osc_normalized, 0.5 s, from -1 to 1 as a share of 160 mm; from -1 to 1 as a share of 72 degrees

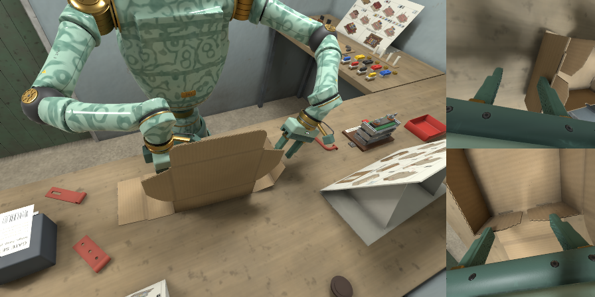R 476 -171 84, -1 0 -100, 99 -11 -1, 88. L 525 198 68, 3 -44 -90, -10 -90 43, 56. Base. Camera 880 -206 624, -59 31 -74, 40 91 6

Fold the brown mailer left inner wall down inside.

[0.000, 0.000, 0.000, 0.000, 0.000, 0.000, -0.61, -0.026, -0.471, 0.133, -0.162, -0.098, 0.072, -0.02, 0.000, 0.000, 0.000]
